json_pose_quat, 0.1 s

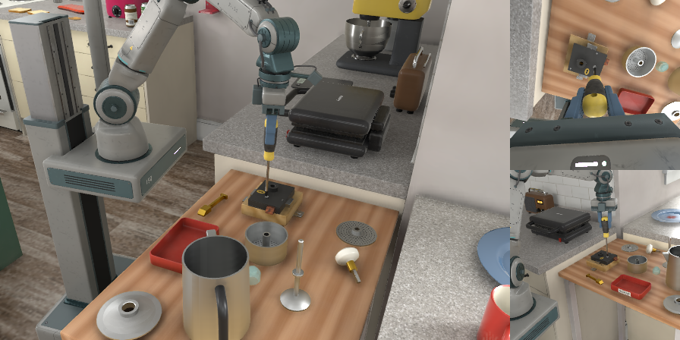R 536 -148 1059, -3 -2 -100, 26 -97 1, 31. Base. Camera 737 -1060 1493, -22 84 -49, 96 26 3
{"arm": {"position": [0.536, -0.148, 1.059], "rotation": [0.008, 0.992, 0.129, -0.017], "gripper": 0.031}, "base": [0.000, 0.000, 0.000]}

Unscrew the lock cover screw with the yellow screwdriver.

{"arm": {"position": [0.536, -0.148, 1.053], "rotation": [0.007, 0.925, 0.380, -0.015], "gripper": 0.022}}
